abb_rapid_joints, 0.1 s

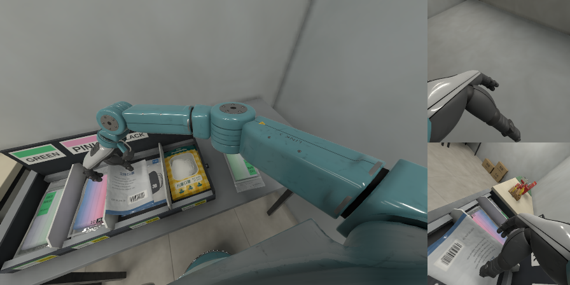R joints 84 -13 -85 53 92 -55 -31, 470 202 137, 5 0 -100, -2 100 0, 79, tips 15 -3 124, 21 91 125, 4 90 125. L joints 140 62 -24 134 69 -115 136, 207 299 752, 83 -50 24, -45 -86 -24, 96, tips 15 12 123, 21 -106 124, 4 -106 125. Torso joints 340. Base. Head -20 48. Camera 131 -27 554, 63 -23 -74, -34 -94 0
T_ROB_R: MoveAbsJ [84.3,-13.1,-85.3,53.0,92.5,-55.2,-31.3], vmax, fine, tool0;
T_ROB_R: g_MoveTo 78.8;
T_ROB_R: Set_thumb [15.1,-3.4,124.4];
T_ROB_R: Set_index [21.1,91.0,125.3];
T_ROB_R: Set_middle [3.8,89.8,125.3];
T_ROB_L: MoveAbsJ [140.0,61.9,-23.5,134.2,68.7,-115.3,135.8], vmax, fine, tool0;
T_ROB_L: g_MoveTo 96.0;
T_ROB_L: Set_thumb [15.1,11.9,123.1];
T_ROB_L: Set_index [21.2,-105.7,124.2];
T_ROB_L: Set_middle [4.1,-106.2,125.3];
Set_torso [340.0];
Set_base [0.0,0.0,0.0];
Set_head [-20.0,48.0];

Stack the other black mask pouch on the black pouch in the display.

T_ROB_R: MoveAbsJ [84.0,-17.8,-84.9,47.2,91.9,-54.7,-33.5], vmax, fine, tool0;
T_ROB_R: g_MoveTo 58.5;
T_ROB_R: Set_thumb [15.1,8.7,124.4];
T_ROB_R: Set_index [21.1,79.0,125.3];
T_ROB_R: Set_middle [3.8,77.8,125.3];
T_ROB_L: Set_middle [4.1,-106.1,125.3];
Set_base [0.0,0.1,0.0];
Set_head [-19.9,48.1];
